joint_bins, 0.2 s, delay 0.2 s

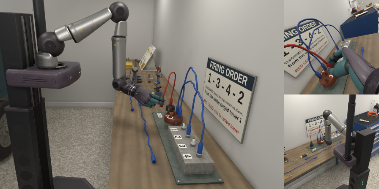R joints -18 63 -4 116 39 -71 72, 591 25 957, 88 23 -42, 30 -95 10, 10, tips 15 32 125, 24 57 126, 6 58 126, -10 43 56, -22 42 51. Torso joints 797. Base. Camera 525 -989 1329, -3 95 -32, 100 5 5

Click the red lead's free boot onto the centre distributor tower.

132 141 128 115 115 126 140 0 128 128 128 128 128 128 128 128 128 128 128 128 128 128 128 128 128 128 128
